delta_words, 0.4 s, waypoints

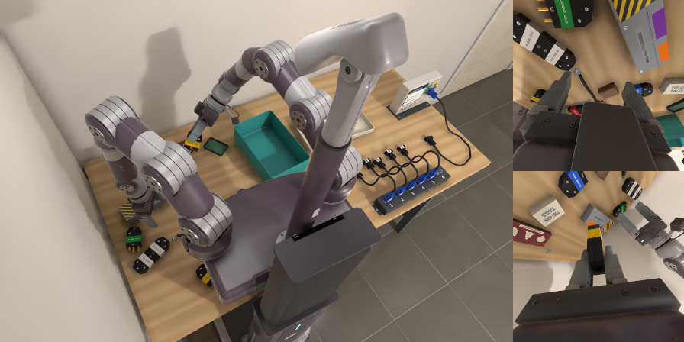R -147 1017 792, -55 68 -48, 11 -51 -85, 23. L -256 1136 566, 20 98 4, 6 -5 100, 88. Base. Camera 2044, 6 84 54, 100 -7 0

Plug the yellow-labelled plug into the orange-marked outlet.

R left 7 down 19 tipaway 1 ccw 1 close 23 L left 30 down 6 tipnear 5 ccw 13 tipleft 11 B500500500
